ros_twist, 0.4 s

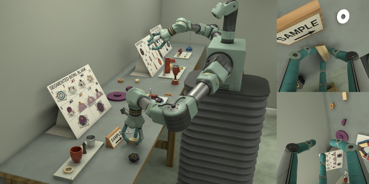R 524 -351 340, 81 11 -58, -50 65 -57, 44, tips 0 -30 147, 26 15 147, -26 15 146. L 392 354 30, 8 -11 -99, 0 -99 11, 41, tips 0 28 147, 25 -14 147, -25 -14 147. Base. Camera -27 1539 778, 30 -88 -37, -95 -32 1

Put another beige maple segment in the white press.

right_twist: {linear: {x: 0.000, y: 0.000, z: 0.000}, angular: {x: 0.00, y: 0.00, z: 0.00}}
right_gripper: {position: 0.045}
right_thumb: {thumb_x: 0.000, thumb_y: 0.000, thumb_z: 0.000}
right_index: {index_x: 0.000, index_y: 0.000, index_z: 0.000}
right_middle: {middle_x: 0.000, middle_y: 0.000, middle_z: 0.000}
left_twist: {linear: {x: 0.001, y: -0.002, z: -0.007}, angular: {x: 0.01, y: -0.01, z: 0.00}}
left_gripper: {position: 0.032}
left_thumb: {thumb_x: 0.000, thumb_y: -0.004, thumb_z: 0.000}
left_index: {index_x: -0.012, index_y: 0.007, index_z: 0.000}
left_middle: {middle_x: 0.004, middle_y: 0.002, middle_z: 0.000}
cmd_vel: {linear: {x: 0.000, y: 0.000}, angular: {z: 0.000}}
